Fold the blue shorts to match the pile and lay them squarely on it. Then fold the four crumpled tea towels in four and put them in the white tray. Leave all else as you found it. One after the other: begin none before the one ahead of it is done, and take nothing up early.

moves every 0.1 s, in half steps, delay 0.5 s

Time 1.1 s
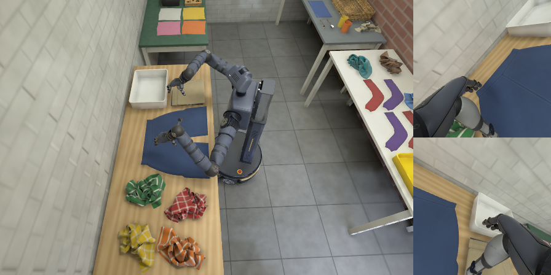C558 R445799535500600500404500527096t515488623i521606624m504606625r487607622l472604602e498772602 L435807435500600500596500473096t515512623i521394624m504394625r487393622l472396602e507808388

hold
B500500503
B500500511
B500500524
L501500498 B500500536
R500500496 L502500496 B500500546
B500500555
B500500564
L503500499 B500500570
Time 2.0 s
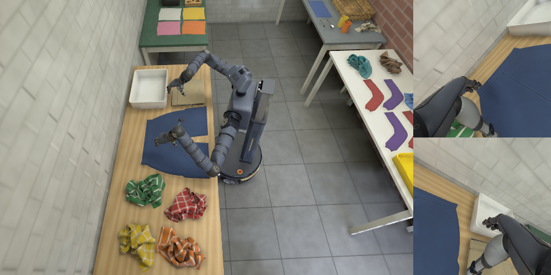C558 R444799530500600500402500522096t515488623i521606624m504606625r487607622l472604602e495772600 L439807429500600500598500478096t515512623i521394624m504394625r487393622l472396602e511808386

R501498498 B500500575
L503500499 B500500578
R503500499 B500500579
B500500578
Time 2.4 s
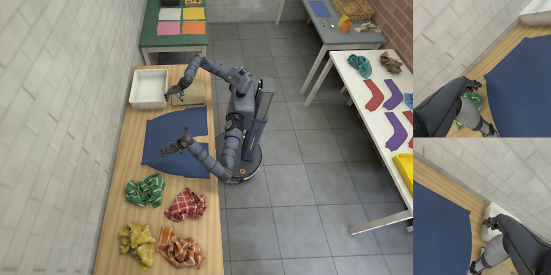C558 R443800511500600500400500508096t515488623i521606624m504606625r487607622l472604602e482772586 L452807410500600500600500492096t515512623i521394624m504394625r487393622l472396602e532808378

B500500576
B500500572
B500500566
B500500559
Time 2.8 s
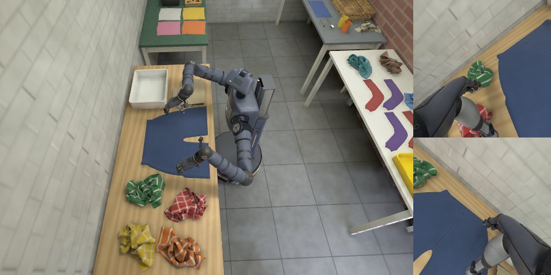C558 R447799482500600500401500485096t515488623i521606624m504606625r487607622l472604602e468772564 L480807386500600500599500515096t515512623i521394624m504394625r487393622l472396602e564808373

B500500550
R498498504 L497500501 B500500540
B500500529
L497498501 B500500517
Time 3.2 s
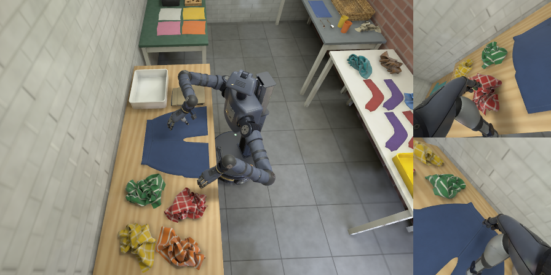C558 R457799456500600500407500464096t515488623i521606624m504606625r487607622l472604602e460772541 L509807369500600500593500536096t515512623i521394624m504394625r487393622l472396602e595808375

R496500503 L496498503
hold
hold
hold
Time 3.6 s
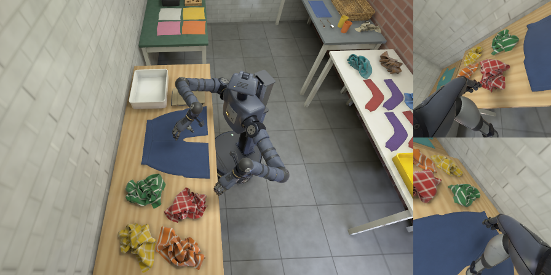C558 R465799442500600500412500452096t515488623i521606624m504606625r487607622l472604602e457772527 L529807363500600500588500548096t515512623i521394624m504394625r487393622l472396602e612808379

R502500501
hold
hold
hold
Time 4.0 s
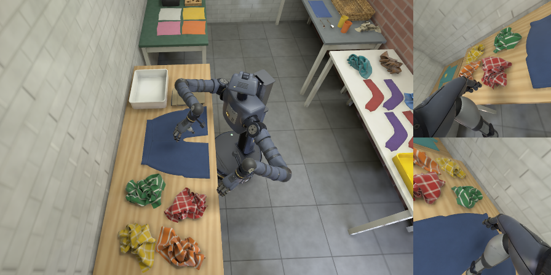C558 R465799442500600500412500452096t515488623i521606624m504606625r487607622l472604602e457772526 L529807363500600500587500548096t515512623i521394624m504394625r487393622l472396602e613808380

hold
R503504499500500496500
R508508497500500491500
R513512496498500486500e497504501
R519516494496498480500e496504503
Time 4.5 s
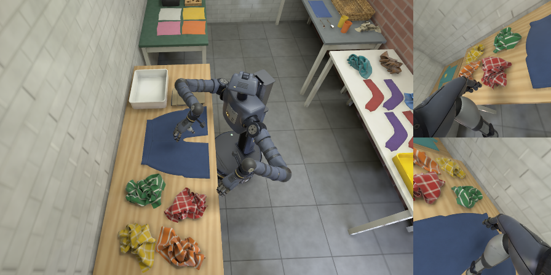C558 R465799442500600500412500452096t515488623i521606624m504606625r487607622l472604602e457772526 L529807363500600500588500548096t515512623i521394624m504394625r487393622l472396602e613808380

R521518493496500476500e496508504
R526522493497500470500e495512502
R534522490496500462500e494514504
R541520489495502457500e492516503
R546516489495504453500e491520504
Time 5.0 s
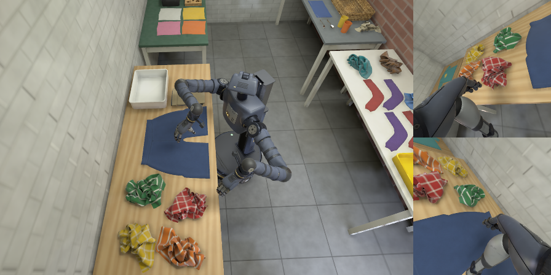C558 R468801441508600499413507451096t515488623i521606624m504606625r487607622l472604602e456773527 L529807363500600500588500548096t515512623i521394624m504394625r487393622l472396602e613808380

R549508486493506447500e491520504
R550502485494508441500e491522504
R551494483494512437500e489526504
R547482481494514432500e489528504
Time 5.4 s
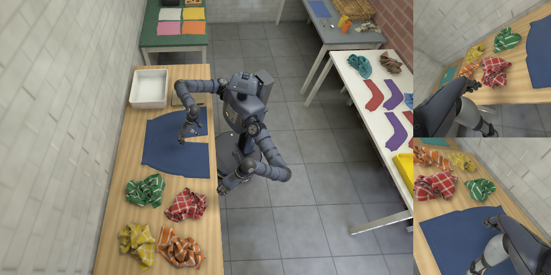C558 R477806439536593497418530451096t515488623i521606624m504606625r487607622l472604602e455776527 L529807363500600500588500548096t515512623i521394624m504394625r487393622l472396602e613808380

R544470479495516426500e489528508
R537458476496520422500e490530506
R524446474498524419500e489530508
R508436470500526415500e490532511
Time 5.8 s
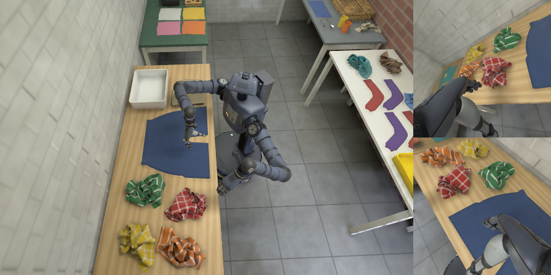C558 R487807436567574491431556453096t515488623i521606624m504606625r487607622l472604602e453780528 L529807363500600500588500548096t515512623i521394624m504394625r487393622l472396602e613808380

R487428469502528411500e490536511
R465426467503532408500e490536511
R442426464506532407500e492534512
R419434464510532404500e493536510
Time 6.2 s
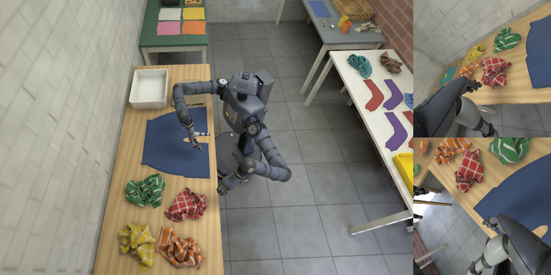C558 R498796429595521476470586459096t515488623i521606624m504606625r487607622l472604602e451786529 L529807363500600500588500548096t515512623i521394624m504394625r487393622l472396602e613808380

R396442466511534402500e493538514
R377458470513534402500e494540517
R360476475514532400500e495540511
R345496479517532399500e496538512
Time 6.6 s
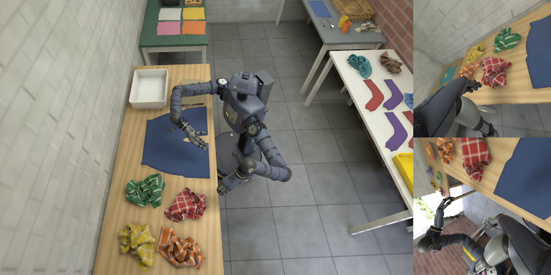C558 R493780422585468457516592463096t515488623i521606624m504606625r487607622l472604602e449793531 L529807363500600500588500548096t515512623i521394624m504394625r487393622l472396602e613808380

R331516476519536400500e496528507
R321530469522544402500e500512496
R325542466528550409500e504498482
R339552473528550416500e509486478
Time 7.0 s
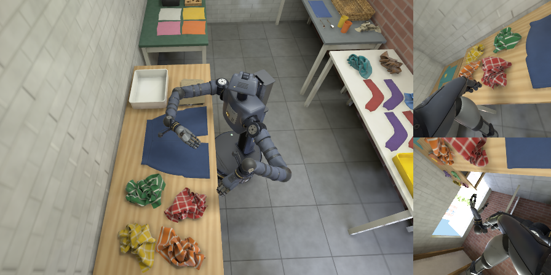C558 R464767414524428435570559460096t515488623i521606624m504606625r487607622l472604602e448801533 L529807363500600500588500548096t515512623i521394624m504394625r487393622l472396602e613808380

R354564488528548420500
R374574502528546422500
R394578514524544425500
R419582524523540427500e509490478
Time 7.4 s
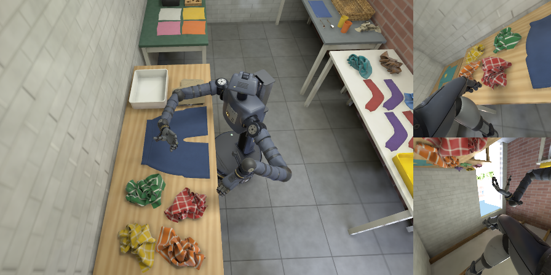C558 R424773407454448428580511441096t515488623i521606624m504606625r487607622l472604602e448804532 L529807363500600500588500548096t515512623i521394624m504394625r487393622l472396602e613808380

R438580530521536430500e510488480
R457576532520532434500e510484480
R474570534517530439500e509480482
R489564535517526444500
